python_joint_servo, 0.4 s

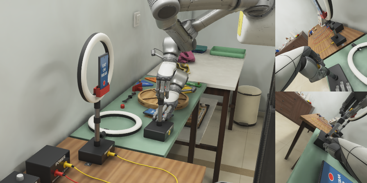R joints 55 16 -97 81 -150 18 -147, 405 150 792, 5 17 -98, 23 96 17, 40, tips 30 105 101, 29 155 104, 5 166 110, -19 156 105. L joints 78 53 -118 136 63 -93 -164, 425 285 971, -1 0 -100, -1 -100 0, 12, tips 16 -35 134, 25 -64 135, 6 -63 135, -11 -59 132. Torso joints 895. Base. Camera 173 1708 1490, 23 -91 -33, -97 -26 4
right.servo_j([0.967, 0.279, -1.695, 1.408, -2.620, 0.311, -2.561])
right.gripper.move(0.040)
right.move_thumb(0.030, 0.105, 0.101)
right.move_index(0.029, 0.155, 0.104)
right.move_middle(0.005, 0.166, 0.110)
right.move_ring(-0.019, 0.156, 0.105)
left.servo_j([1.367, 0.930, -2.063, 2.365, 1.092, -1.616, -2.869])
left.gripper.move(0.012)
left.move_thumb(0.016, -0.035, 0.134)
left.move_index(0.025, -0.064, 0.135)
left.move_middle(0.006, -0.063, 0.135)
left.move_ring(-0.011, -0.059, 0.132)
torso.move(0.895)
base.move(0.000, 0.000, 0.000)

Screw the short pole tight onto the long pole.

right.servo_j([1.002, 0.254, -1.736, 1.382, -2.567, 0.331, -2.550])
right.gripper.move(0.024)
right.move_middle(0.003, 0.143, 0.130)
right.move_ring(-0.019, 0.157, 0.105)
left.servo_j([1.358, 0.934, -1.979, 2.302, 1.282, -1.598, -2.740])
left.gripper.move(0.015)
left.move_thumb(0.016, -0.034, 0.134)
left.move_index(0.025, -0.066, 0.135)
left.move_middle(0.006, -0.065, 0.135)
left.move_ring(-0.011, -0.060, 0.132)
